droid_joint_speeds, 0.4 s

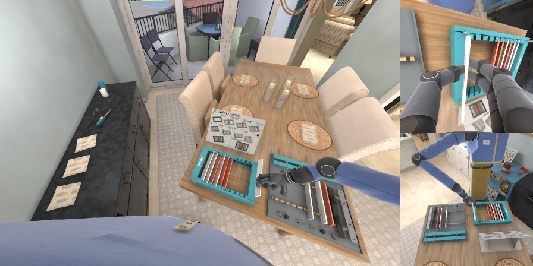R joints 68 61 -104 117 -44 -5 46, 543 -221 140, -2 46 -89, 1 89 46, 1, tips 0 -12 176, 15 11 178, -15 11 178. Torso joints 928. Base. Camera 129 19 976, 61 23 -76, 35 -94 -1

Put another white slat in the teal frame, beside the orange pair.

[-0.16, -0.20, 0.05, -0.02, 0.29, 0.06, 0.04, 1.00, 0.000, 0.000, 0.000, 0.000, 0.000, 0.000, 0.000, 0.000, 0.000, -0.001, 0.000, 0.000, 0.000]
